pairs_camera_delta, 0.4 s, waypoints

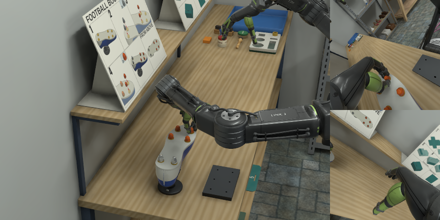R 274 -262 1899, 0 87 49, -92 -19 34, 96, tips 15 -12 123, 21 106 124, 4 106 125, -13 107 122, -28 104 102. L 90 64 1770, 0 87 50, -65 38 -66, 9, tips 16 -35 124, 23 -58 124, 6 -58 125, -10 -43 56, -22 -42 51. Base. Camera 1074, 0 -87 -49

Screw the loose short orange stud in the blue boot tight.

R: position x=+0 y=+0 z=+0 rotation rx=+0.0 ry=+0.0 rz=+0.0 | L: position x=+1 y=+0 z=+0 rotation rx=-0.3 ry=+0.1 rz=-0.1 grip=-9 thumb thumb_x=-3 thumb_y=-8 thumb_z=-2 index index_x=+0 index_y=+1 index_z=+0 middle middle_x=+0 middle_y=+4 middle_z=-1 ring ring_x=+0 ring_y=+0 ring_z=+0 little little_x=+1 little_y=+1 little_z=+1 | base forward=+0 left=+0 turn_left=+0.0
